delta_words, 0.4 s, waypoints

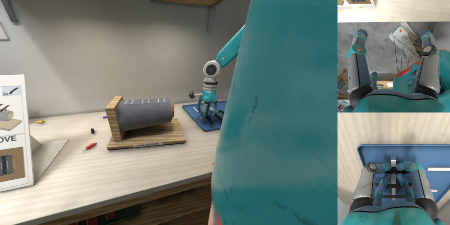R 185 273 515, 0 100 0, 49 0 87, 20, tips 0 -16 122, 17 0 121, 0 17 122, -17 0 122. L -212 -82 90, 0 100 0, 51 0 86, 126, tips 0 73 123, 73 0 123, 0 -73 123, -73 0 123. Base. Head -59 27. Camera 1178, 0 45 89, 100 0 0

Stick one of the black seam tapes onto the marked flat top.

R down 2 near 1 tipaway 0 open 26t500486501i513500502m500513502r488500501 L right 0 B500500500
